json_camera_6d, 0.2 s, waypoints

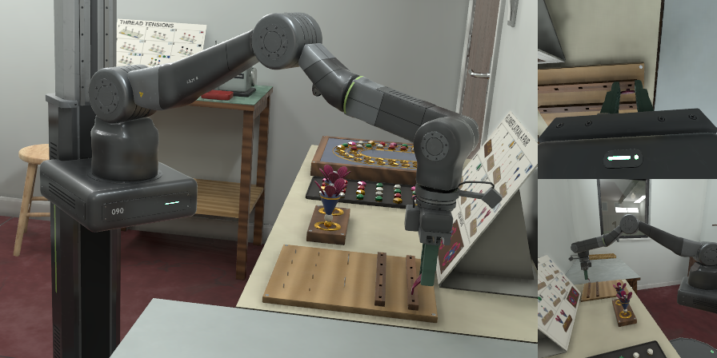R 261 158 1270, -6 96 27, -13 26 -96, 23. Base. Camera 538, 6 -96 -27
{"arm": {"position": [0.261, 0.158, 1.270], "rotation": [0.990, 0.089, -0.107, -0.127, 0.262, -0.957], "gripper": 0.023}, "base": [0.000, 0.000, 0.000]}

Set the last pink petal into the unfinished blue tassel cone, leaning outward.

{"arm": {"position": [0.249, 0.116, 1.299], "rotation": [0.994, 0.032, 0.101, 0.089, 0.275, -0.957], "gripper": 0.018}, "base": [0.000, 0.000, 0.000]}
